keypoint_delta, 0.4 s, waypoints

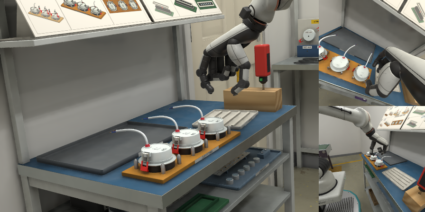R 153 236 1175, -9 99 -9, -75 -1 66, 35, tips 21 27 163, 21 106 165, 9 62 105, -14 57 94, -30 56 84. Base. Camera 372, -2 22 98, 100 9 0

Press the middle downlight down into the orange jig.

R474508480514498482498501518t500486513i500515513m500500500r500500500l500500500 B500500500
